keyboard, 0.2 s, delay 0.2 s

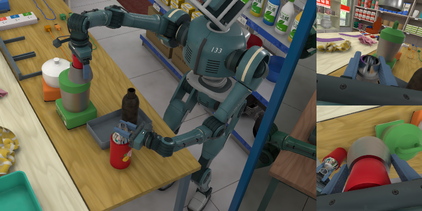R -210 1013 1291, 0 100 0, -54 0 84, 88. L -41 1174 1146, -89 0 45, 45 0 89, 35. Base. Camera 1384, 7 67 74, 100 -10 0

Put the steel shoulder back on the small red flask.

R> d27 f8 s23 q6 x14 L> z42
